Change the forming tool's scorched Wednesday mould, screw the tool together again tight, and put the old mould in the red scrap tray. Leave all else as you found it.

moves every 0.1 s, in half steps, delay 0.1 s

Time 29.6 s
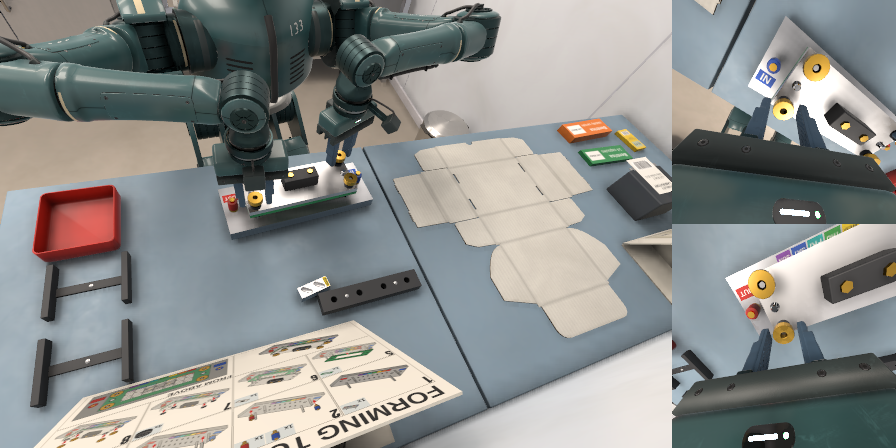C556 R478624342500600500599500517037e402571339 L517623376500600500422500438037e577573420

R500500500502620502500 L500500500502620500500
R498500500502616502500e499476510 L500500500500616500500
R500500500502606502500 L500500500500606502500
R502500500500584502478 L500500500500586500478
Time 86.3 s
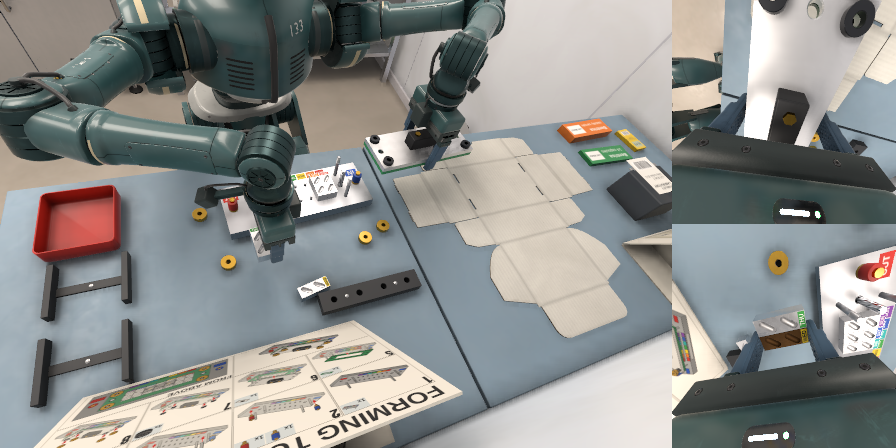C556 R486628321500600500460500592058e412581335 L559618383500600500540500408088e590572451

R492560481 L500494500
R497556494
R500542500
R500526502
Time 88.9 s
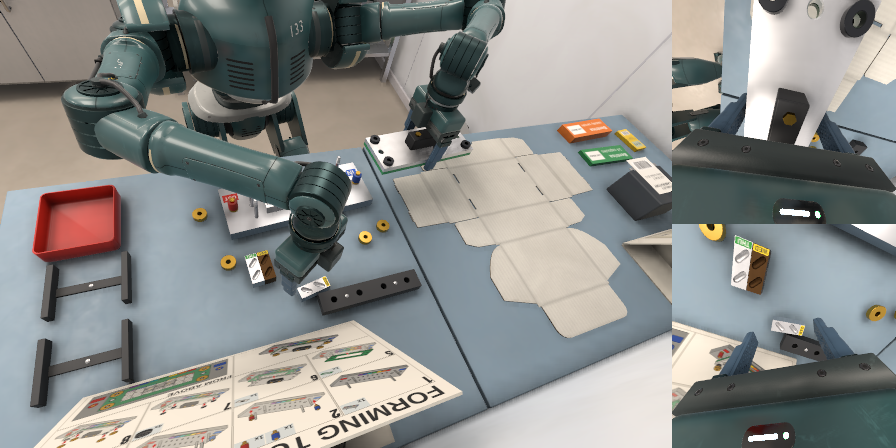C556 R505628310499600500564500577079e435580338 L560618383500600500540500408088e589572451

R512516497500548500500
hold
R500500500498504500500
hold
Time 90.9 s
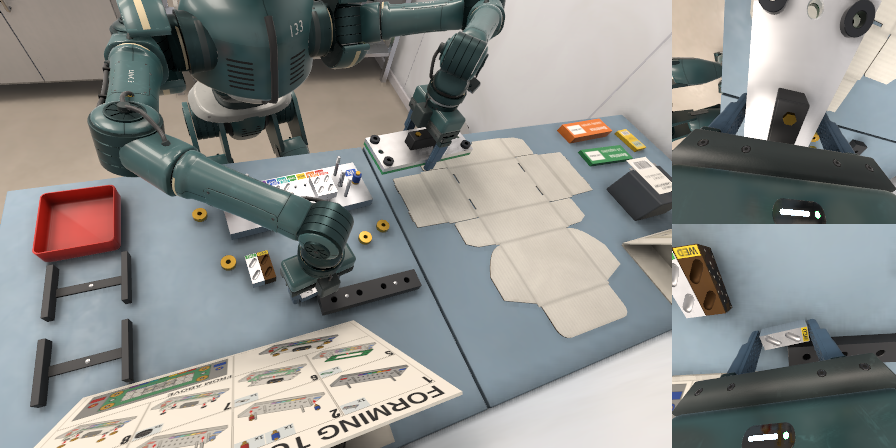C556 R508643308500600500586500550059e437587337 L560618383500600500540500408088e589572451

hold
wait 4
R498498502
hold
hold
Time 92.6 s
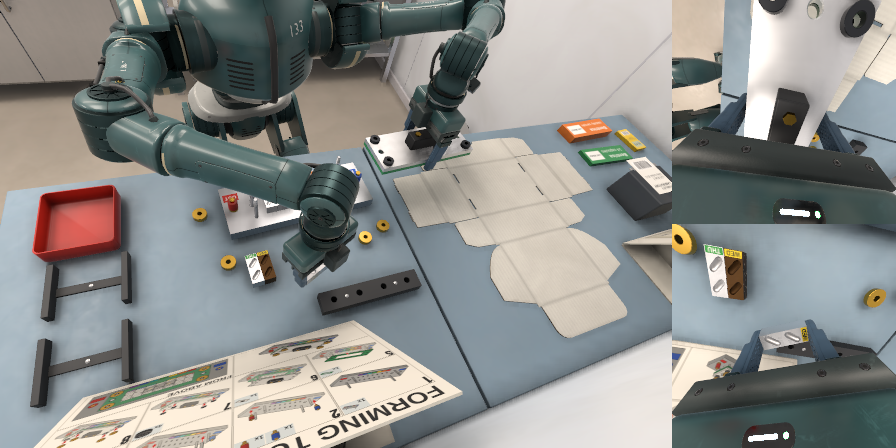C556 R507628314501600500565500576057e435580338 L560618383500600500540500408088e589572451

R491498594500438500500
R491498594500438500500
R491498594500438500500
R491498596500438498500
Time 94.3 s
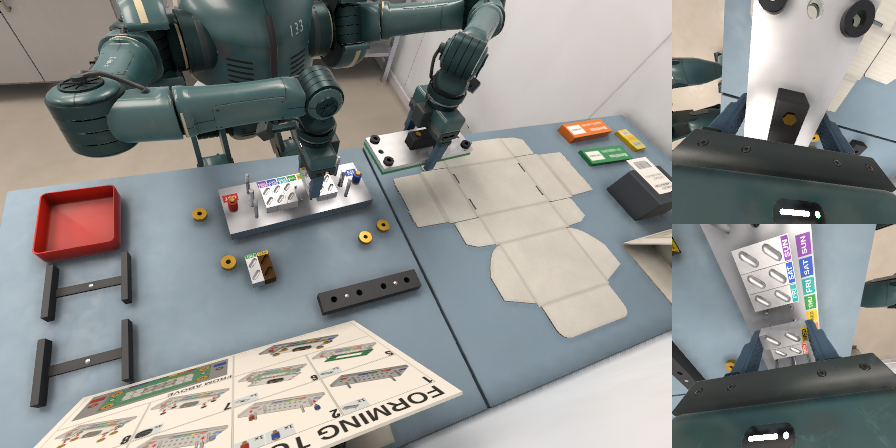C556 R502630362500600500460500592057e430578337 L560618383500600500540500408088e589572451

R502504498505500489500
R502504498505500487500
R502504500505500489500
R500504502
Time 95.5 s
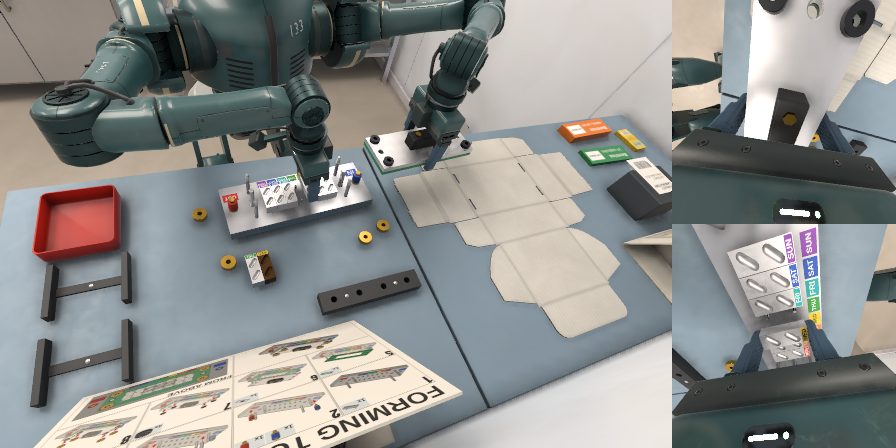C556 R502633361507600504460500592057e425582335 L560618383500600500540500408088e589572451

R502506502497500508500
R502506502495500509500
R502504500495500507500
R500500500498500504500
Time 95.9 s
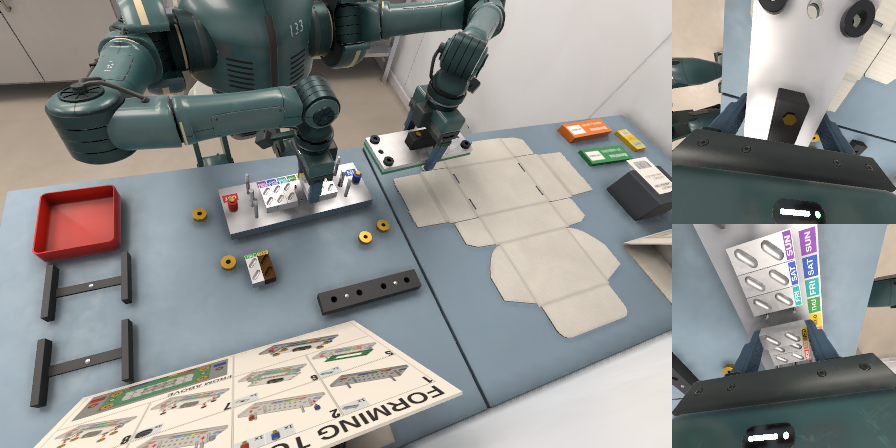C556 R502634361501600500460500592057e429581336 L560618383500600500540500408088e589572451

hold
hold
R500506500
R500512500
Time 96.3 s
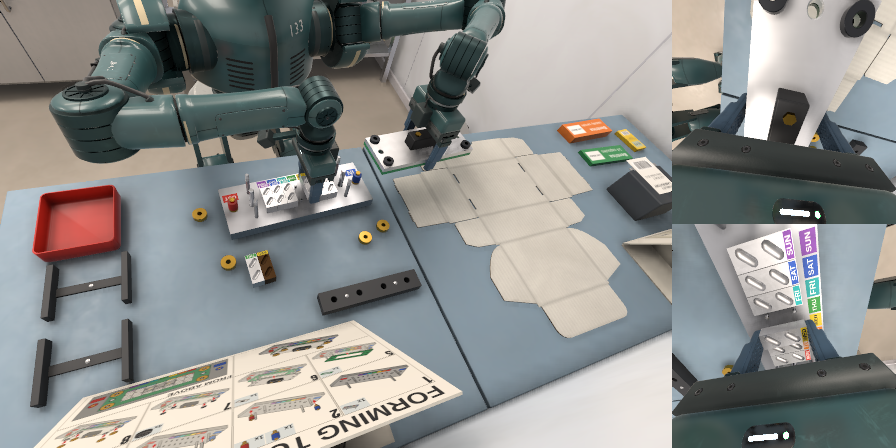C556 R502634361500600500460500592057e430580336 L560618383500600500540500408088e589572451

R498516502
R498514502
hold
hold
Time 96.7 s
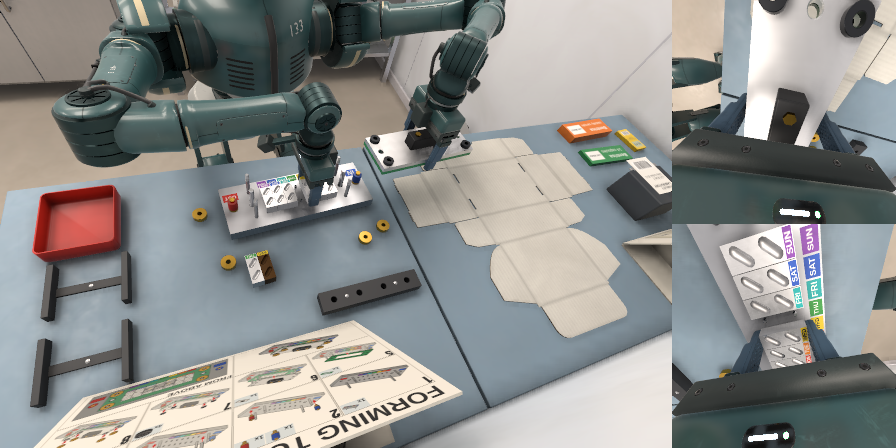C556 R502637361500600501460499592058e430582336 L560618383500600500540500408088e589572451

R500504498500500500512
hold
R498502500
hold
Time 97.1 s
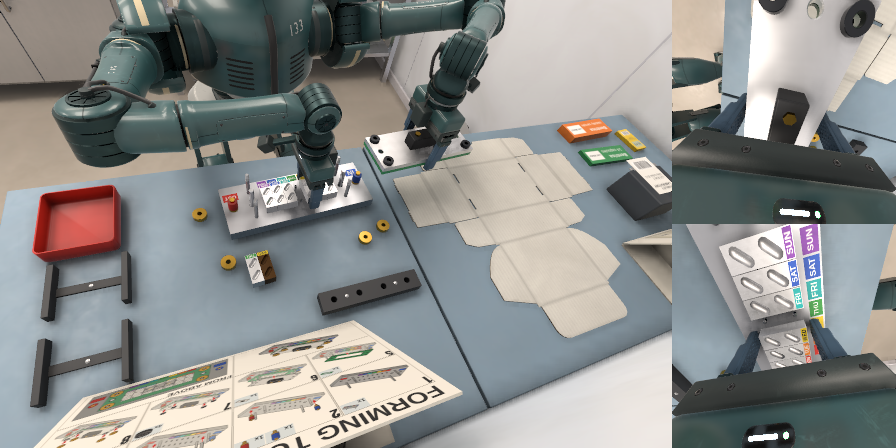C556 R502637361500600501460499592069e430582336 L559618383500600500540500408088e589572451

R500500498
R500488498
R500470500
R498444500
R495426493e491458509
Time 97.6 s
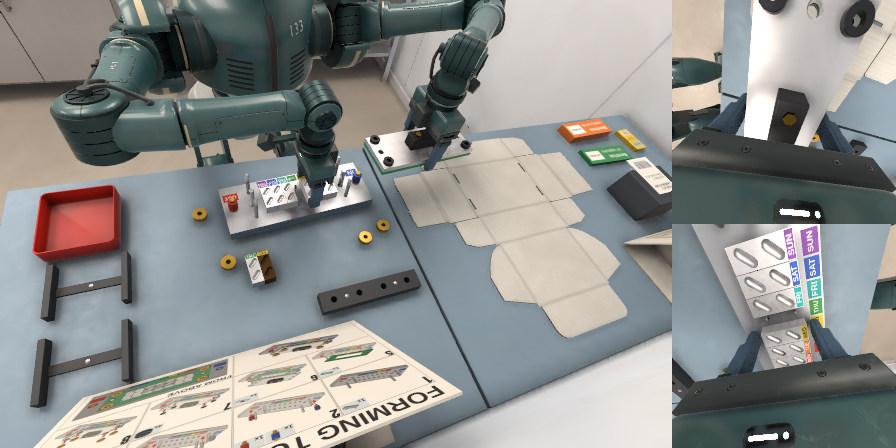C556 R502634361500600501460499592069e430581336 L560618383500600500540500408088e590572451

R484432470
R474450447498500500504
R461476424
R453492411500500500504
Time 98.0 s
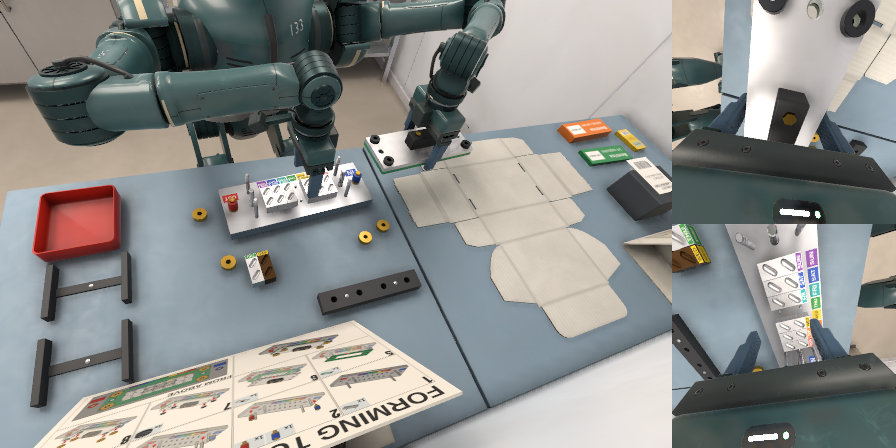C556 R499621355500600500460500592072e426574337 L560618383500600500540500408088e590572451

R450500401
R450502401500500500503
R451506403
R453514407
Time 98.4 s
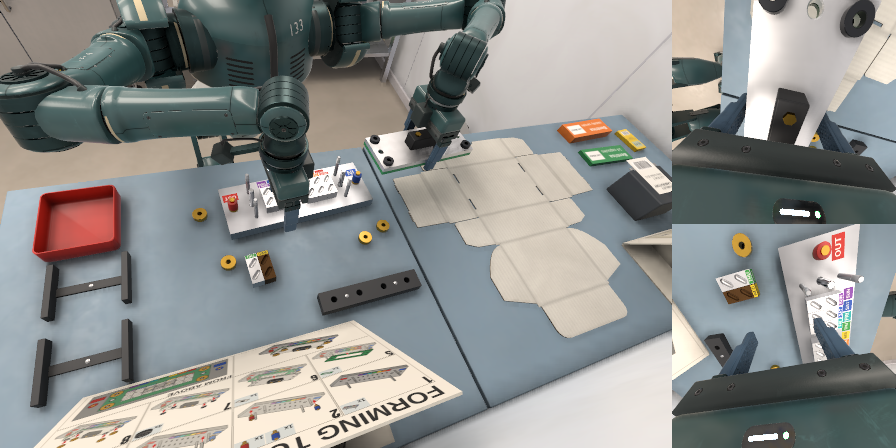C556 R489620335500600501460499592079e414578336 L560618383500600500540500408088e590572451

R461536422498500500500
R471552443498500500503
R482548464
R490534481
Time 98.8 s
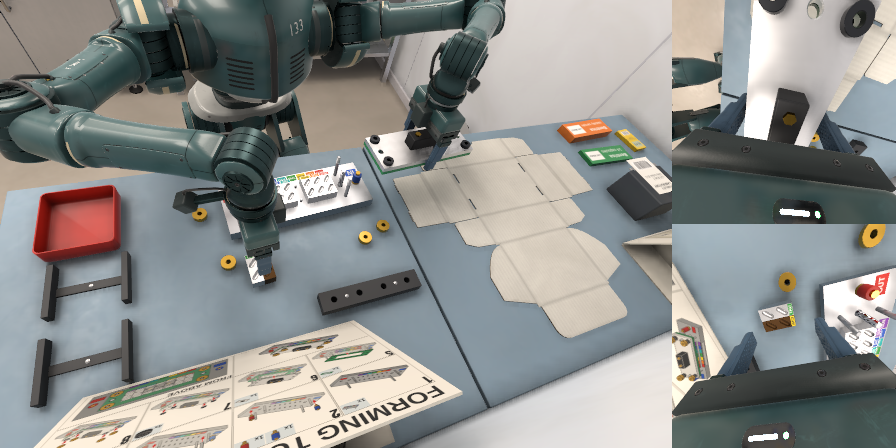C556 R481627318499600501460499592082e408583335 L560618383500600500540500408088e590572451

R497518494
hold
hold
hold
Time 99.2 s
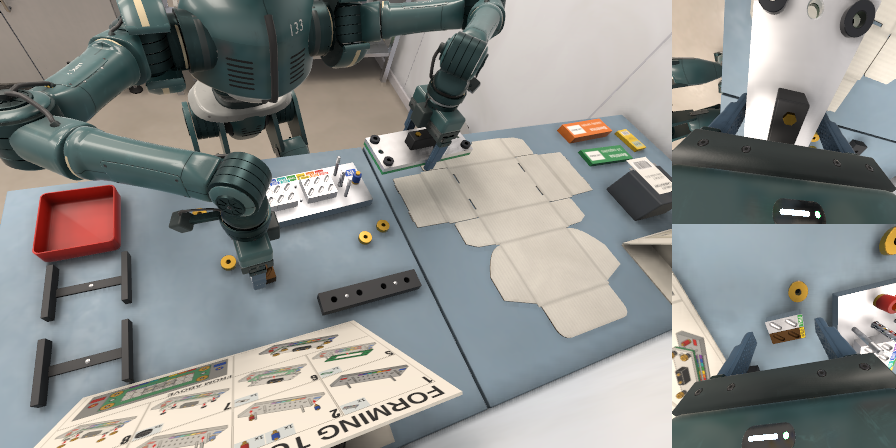C556 R480632315499600500460499592082e407585334 L560618383500600500540500409088e590572451

R498512502498500498496
R500528502498500498492
R498542500
R500544502e498514498
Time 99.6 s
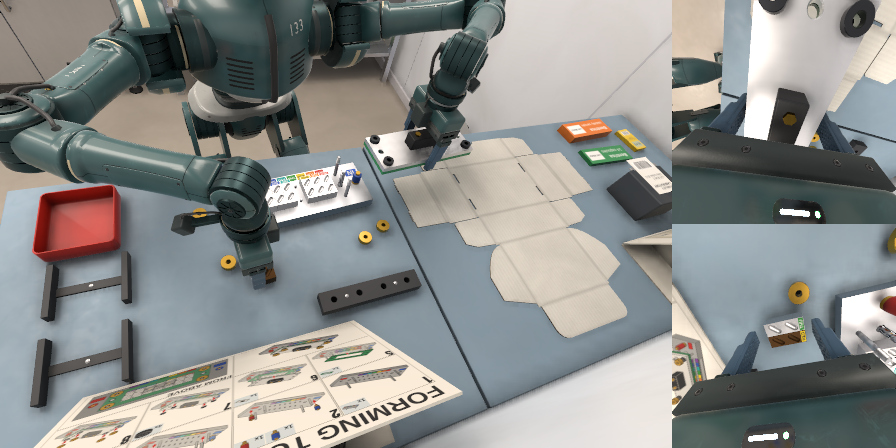C556 R480636315500600499460501592074e407587334 L559618383500600500540500408088e590572451

R498536502e494506501
R500524500e498504500
R500512500e496504500
R500502500500500500497e498502500
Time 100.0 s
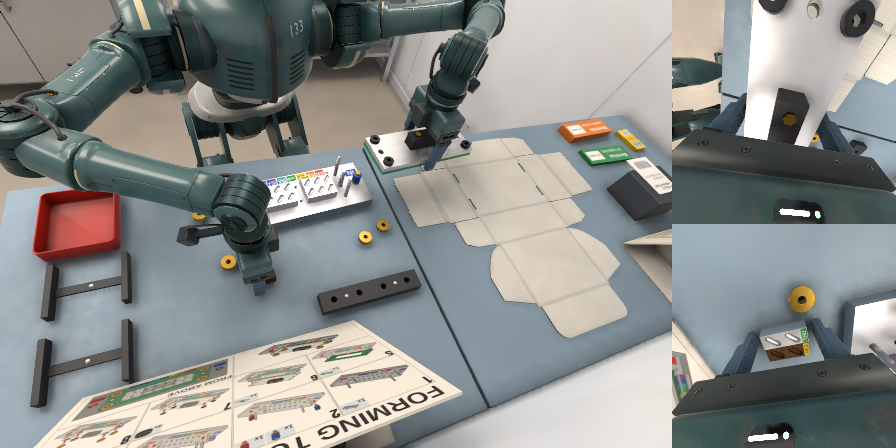C556 R480643315500600500460501592074e406589334 L560618383500600500540500409088e589572451

R498498500500500500497e498502500
R500498500500500500471
hold
hold
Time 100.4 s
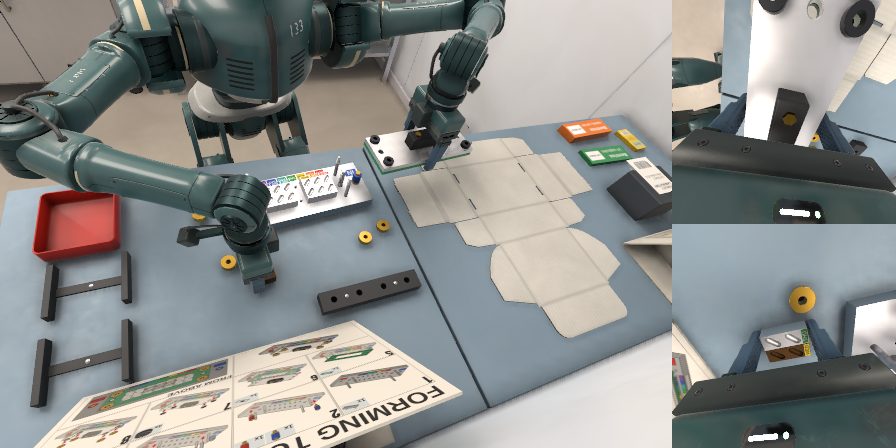C556 R480643315500600500460500592058e406589334 L560618383500600500540500408088e589572451

hold
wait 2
R498488502
R498474502
R500450500
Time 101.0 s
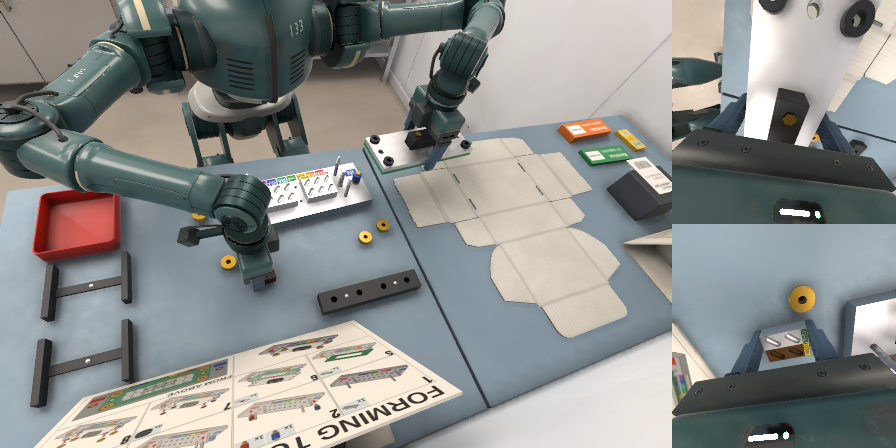C556 R480642315500600500460500592057e406589334 L560618383500600500540500408088e589572451

R500430500
R503416506
R506414515
R513436539
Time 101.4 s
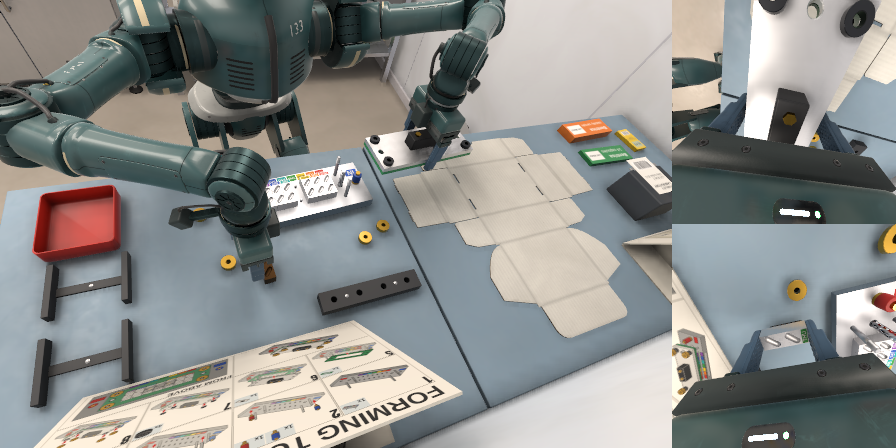C556 R480628316500600499460501592057e407583335 L560618383500600500540500408088e589572451

R523462562
R531482579
R534494589502500500500
R535500593
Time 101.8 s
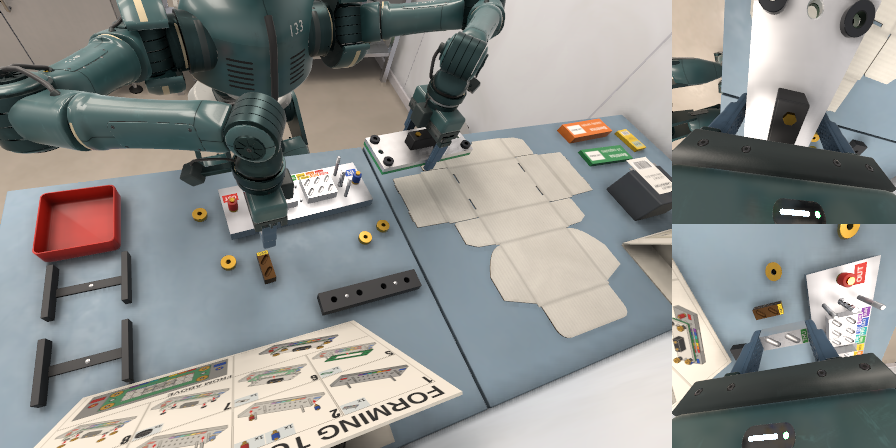C556 R485619328500600499460501592057e410578336 L560618383500600500540500408088e589572451

R535498591e533482504
R535498593e539480506
R534500589e541484505
R528506571
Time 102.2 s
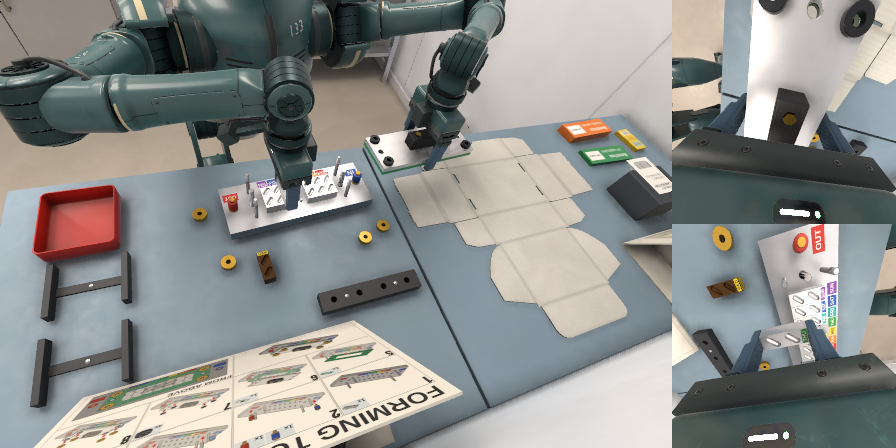C556 R492619347500600499460501592057e418575337 L560618383500600500540500408088e589572451

R520514552
R509536529
R503552510
R498546500
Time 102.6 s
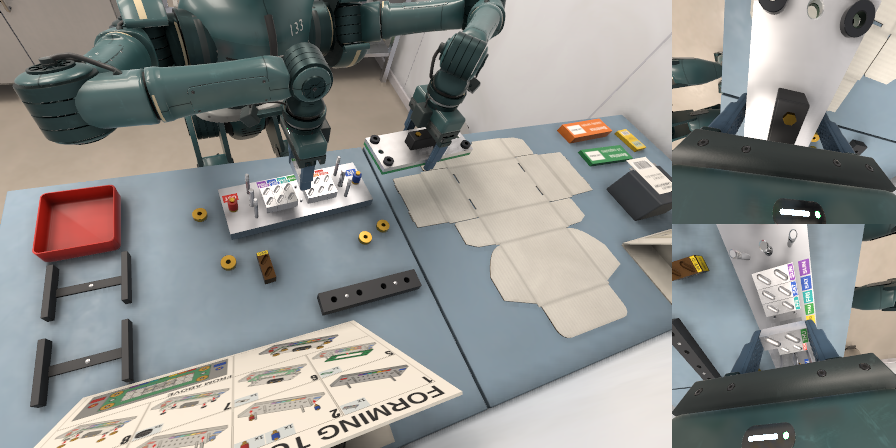C556 R497623359500600499460501592057e424575337 L560618383500600500540500408088e590572451

R498528500
R498512500
hold
hold
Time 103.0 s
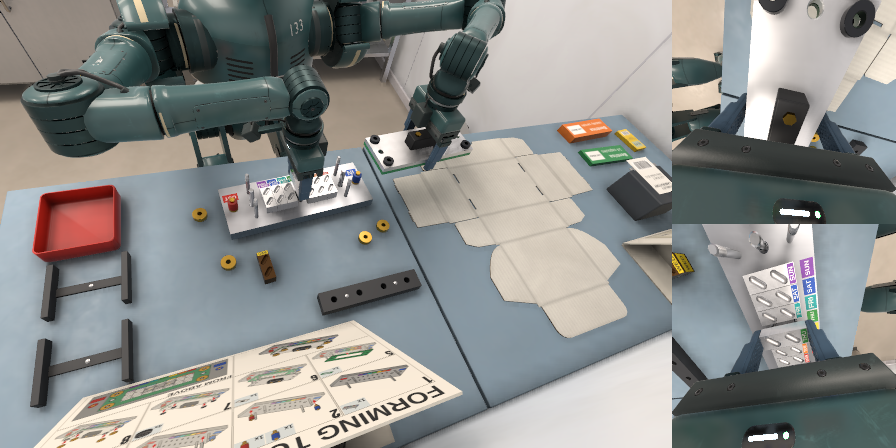C556 R497630359500600500460501592057e424578336 L560618383500600500540500408088e590572451

hold
R502500500504502496500
R504504500505502489500
R502506500505500487500
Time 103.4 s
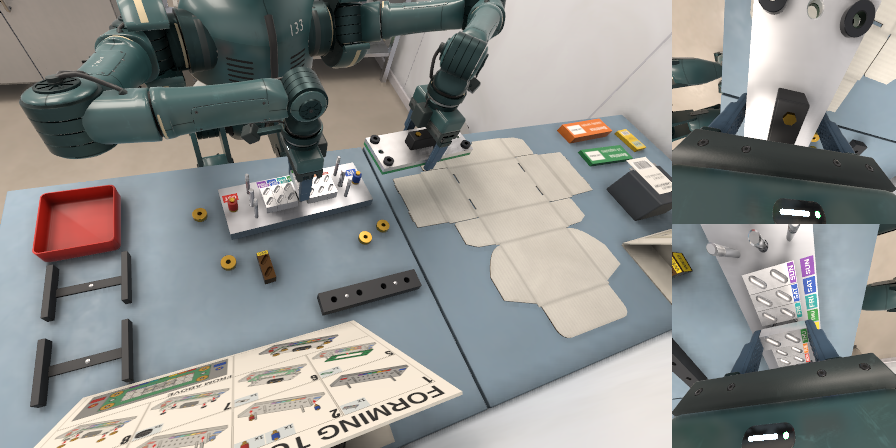C556 R497630359503600501461500592057e424579336 L560618383500600500540500408088e590572451

R500504502505500489500
R500504502503500494500
R500504500
R498504498
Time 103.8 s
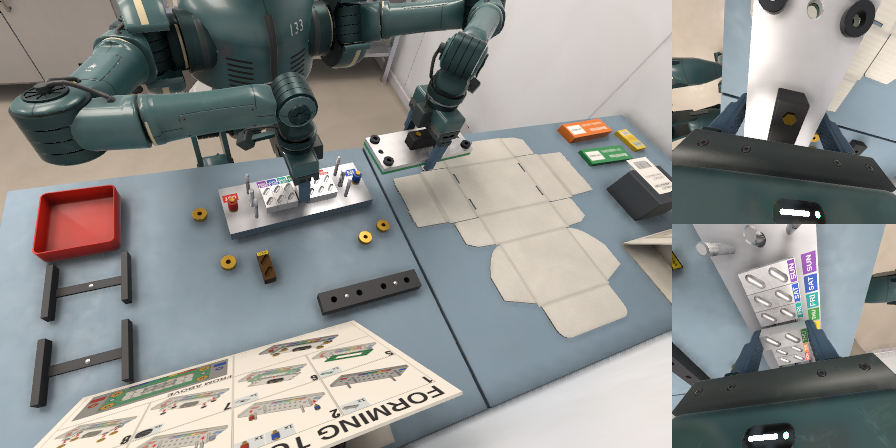C556 R497631359509599504461500592057e420581335 L560618383500600500540500408088e590572451

R494502499
R494502499
R494502499
R496502500498500504500
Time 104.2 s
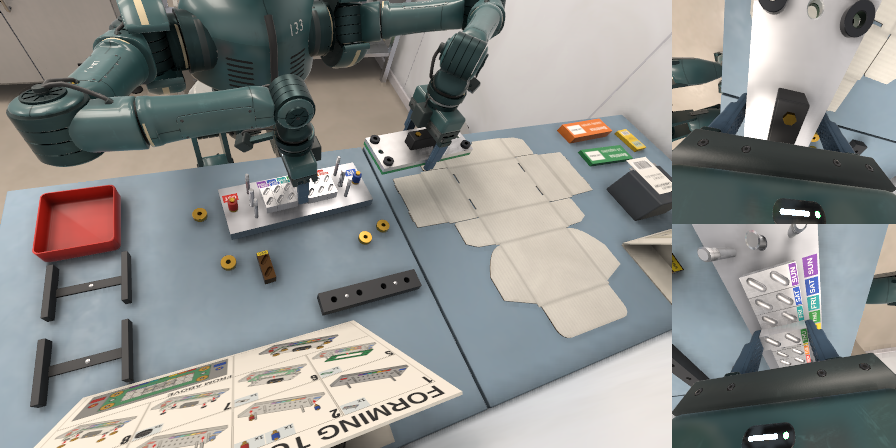C556 R497632359509599504461500592057e419582335 L560618383500600500540500408088e590572451

R498504500497500508500
R500506500497500510500
R500508500497500508500
R500510502495500509500
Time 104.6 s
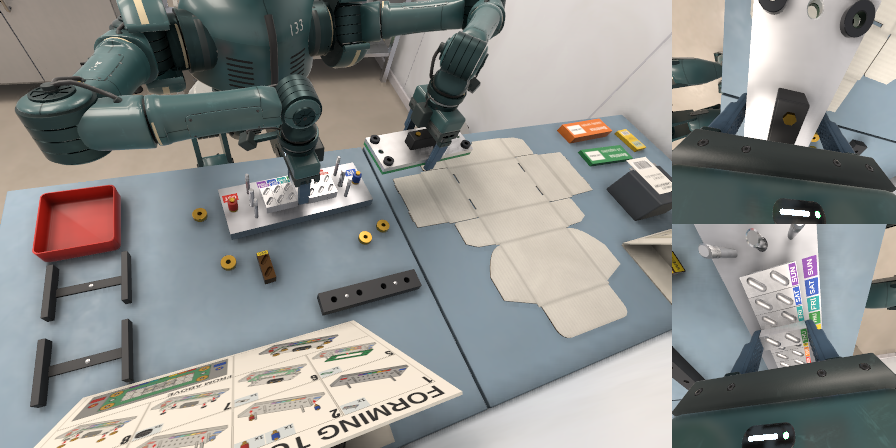C556 R497632359504600503460499592057e421581335 L560618383500600500540500408088e590572451

R502510502495500507500
R500510500496500504500
R500510500
hold
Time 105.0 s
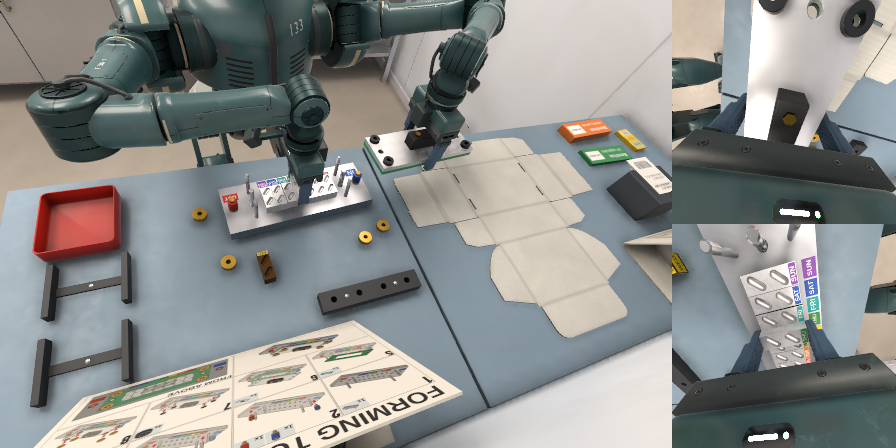C556 R497633359499600501460499592057e425580336 L559618383500600500540500408088e590572451

hold
R500500500
R500490500
R498486500501500494500
R496488500503502490500
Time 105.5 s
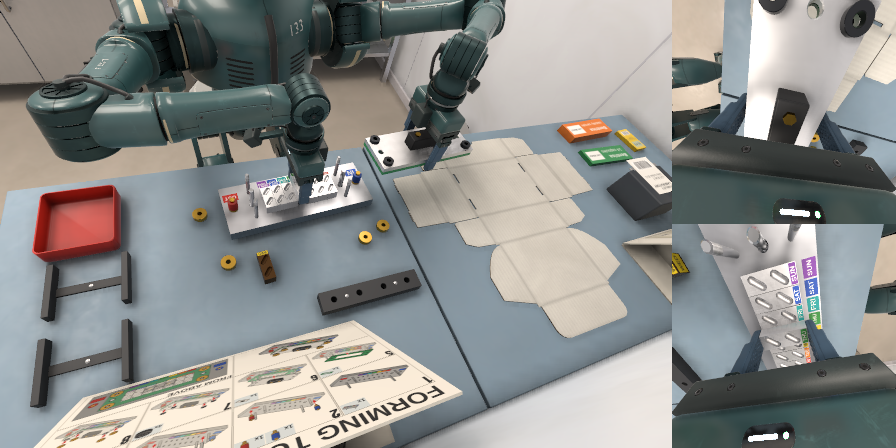C556 R497632359500600500460500592057e425580336 L560618383500600500540500409088e590572451

R498494498503502492500
R500498500504500496500
R500502502503500494500
R500504500503500492500
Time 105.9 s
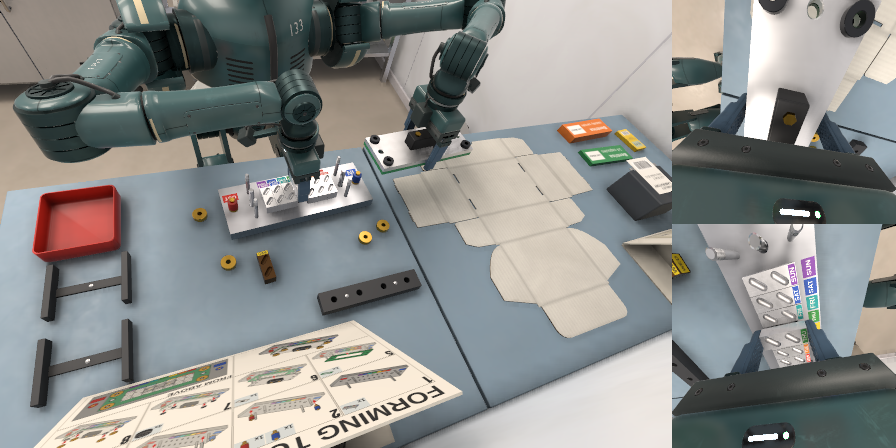C556 R497631359505600503461500592057e421580335 L560618383500600500540500409088e590572451

R500504500501500494500
R500504500
R496504500
R494502499
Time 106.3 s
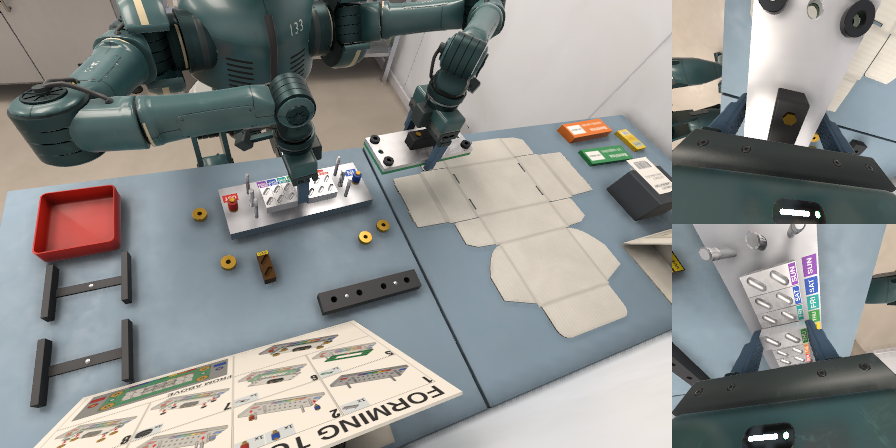C556 R497632359509600504461500592057e419582335 L560618383500600500540500408088e590572451

R494502499
R494504499
R496504500500500504500
R498506500499500506500
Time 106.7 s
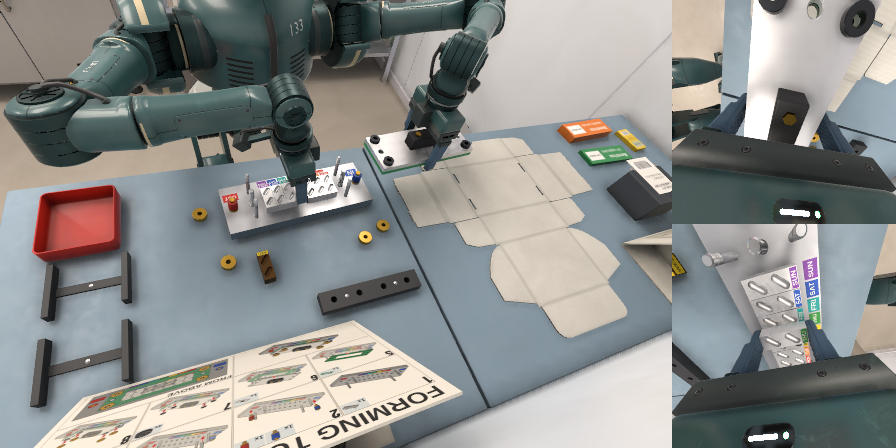C556 R496632359509599503461501592057e418582335 L560618383500600500540500408088e590572451

R500510502497500508500
R502512502497500510500
R502514502499500510500
R502514502499500508500
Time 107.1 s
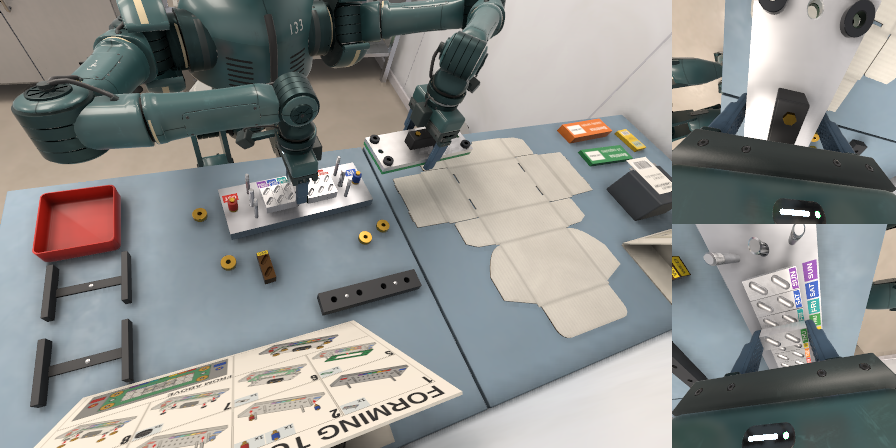C556 R496632358504600500461501592057e421581335 L559618383500600500540500408088e590572451

R502514502
hold
R502514502
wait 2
R504504504
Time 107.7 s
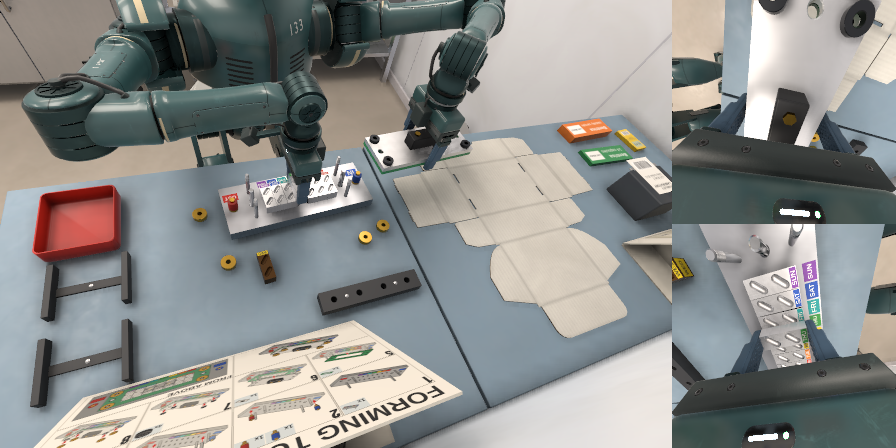C556 R496632358500600499461501592057e424580336 L559618383500600500540500408088e590572451

R509494505e506492503
R509490505506500495500e500494502
R506488503505500489500
R504494502
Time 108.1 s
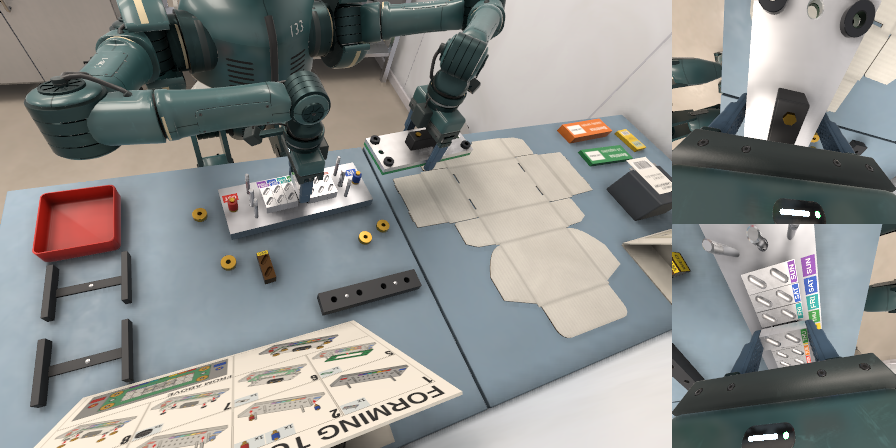C556 R497631359501600501461500592057e424579336 L560618383500600500540500409088e590572451

R502500502502500496500
R502502502501500494500
R500502500503500492500
R498504500503500494500
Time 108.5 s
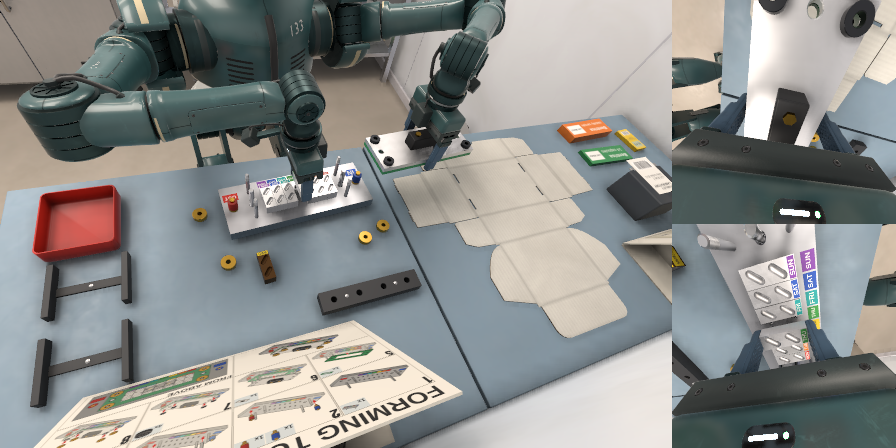C556 R498631359506600503461500592057e422580335 L560618383500600500540500408088e590572451

R498506500
hold
R496502498
R494502499
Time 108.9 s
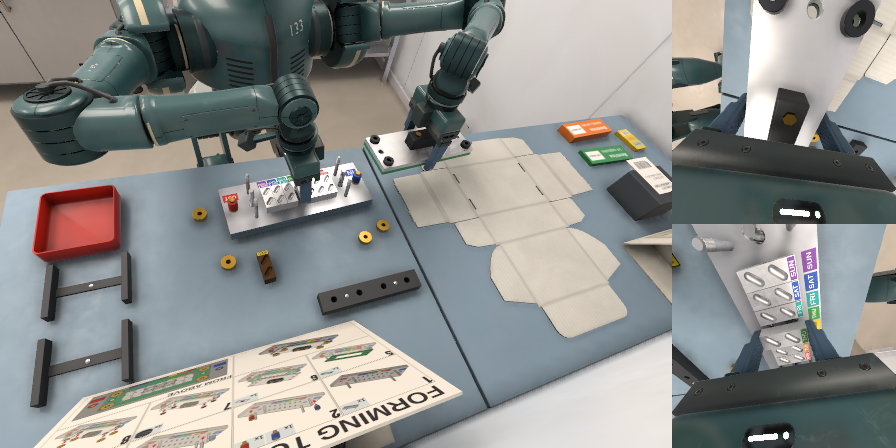C556 R498632359509599504461500592057e420581335 L560618383500600500540500408088e589572451

R494502499
R496502500498500504500
R500504500497500506500
R502504502495500509500
